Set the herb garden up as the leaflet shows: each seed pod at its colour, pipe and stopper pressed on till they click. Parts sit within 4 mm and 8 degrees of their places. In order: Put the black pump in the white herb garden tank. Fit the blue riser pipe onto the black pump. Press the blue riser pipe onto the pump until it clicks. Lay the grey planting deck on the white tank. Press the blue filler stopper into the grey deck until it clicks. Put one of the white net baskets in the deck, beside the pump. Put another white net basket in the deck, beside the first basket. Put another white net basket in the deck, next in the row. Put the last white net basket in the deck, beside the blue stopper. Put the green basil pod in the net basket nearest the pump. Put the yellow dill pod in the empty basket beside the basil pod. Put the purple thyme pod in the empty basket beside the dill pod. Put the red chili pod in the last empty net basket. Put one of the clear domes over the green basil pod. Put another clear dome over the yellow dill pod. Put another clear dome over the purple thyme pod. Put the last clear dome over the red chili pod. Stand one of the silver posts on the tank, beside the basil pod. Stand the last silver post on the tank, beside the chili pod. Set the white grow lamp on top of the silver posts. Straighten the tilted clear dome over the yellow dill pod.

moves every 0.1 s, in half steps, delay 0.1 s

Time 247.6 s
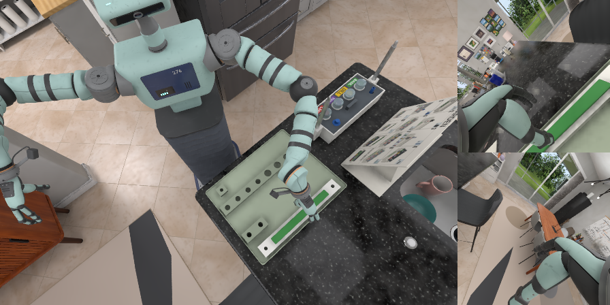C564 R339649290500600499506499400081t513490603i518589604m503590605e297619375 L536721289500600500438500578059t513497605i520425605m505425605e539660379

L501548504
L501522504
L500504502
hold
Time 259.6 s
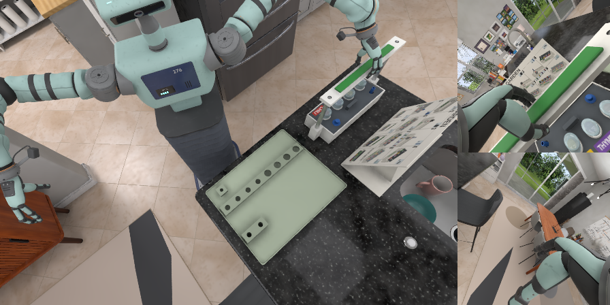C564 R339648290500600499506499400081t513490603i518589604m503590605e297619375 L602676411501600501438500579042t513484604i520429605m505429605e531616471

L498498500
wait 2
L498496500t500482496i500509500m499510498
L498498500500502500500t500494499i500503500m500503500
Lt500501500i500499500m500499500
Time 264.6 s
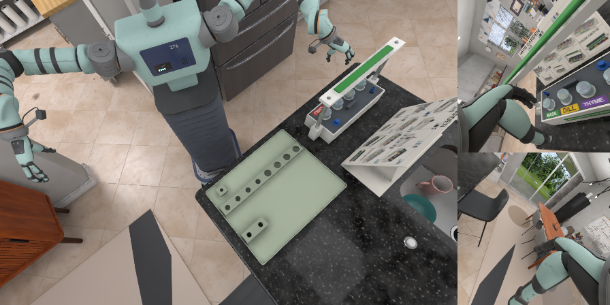C564 R333648321500600499506499400081t513490603i518589604m503590605e291619405 L588691435515598512407510534056t513494605i520425606m505427605e529615496

L538562465
L544552460
L546544457
L543532460
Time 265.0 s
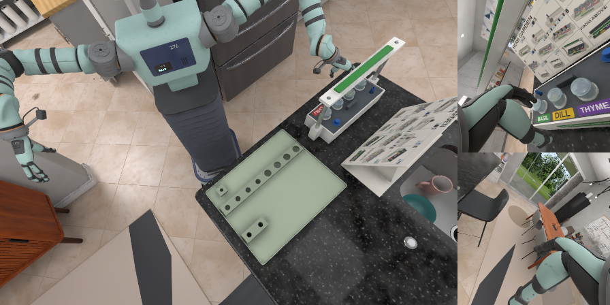C564 R334648321500600499506499400081t513490603i518589604m503590605e291619405 L595707428517598515405512530058t513495605i520425606m505425605e540621482

L538522465
L532514470
L526508478
L516500488
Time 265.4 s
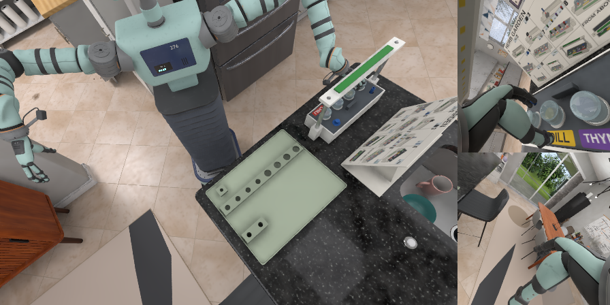C564 R334649321500600499506499400081t513490603i518589604m503590605e291619405 L604713420517598515405511530058t513495605i520425606m505425605e546626470

hold
hold
hold
hold
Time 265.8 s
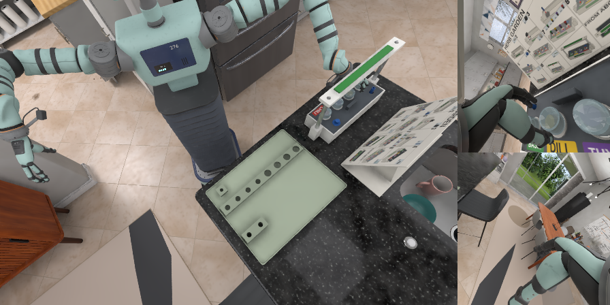C564 R334649321500600499506499400081t513490603i518589604m503590605e291619405 L606714418517597515405512530058t513495605i520425606m505425605e546627468

hold
L499498504
hold
hold
hold
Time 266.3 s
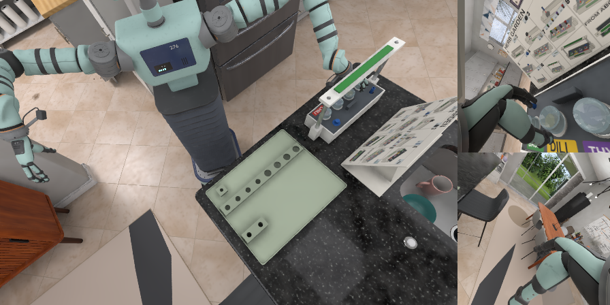C564 R334649321500600499506499400081t513490603i518589604m503590605e291619405 L606714418517597515405512530058t513495605i520425606m505425605e546627468

L496504499503502493500t500496500i500504500m500505500
L495512497504502489500
L495518497i500504500m500505500
L498520498502500498500t500496500i500504500m500505500
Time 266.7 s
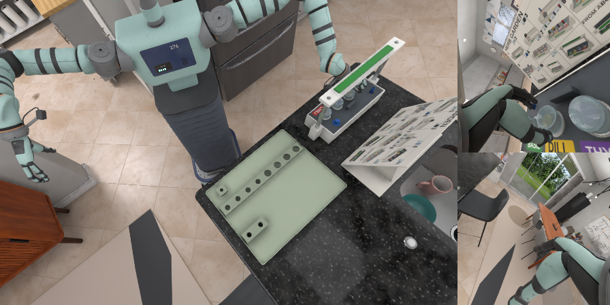C564 R333649321500600499506499400081t513490603i518589604m503590605e291619405 L606716418522596516406516532051t513493605i520428606m505429605e547628467

L498516500i500504500m500505500
L498512502t500496500i500505500m500505500
Lt500496500i500505500m500505500
Lt500496500i500505500m500505500
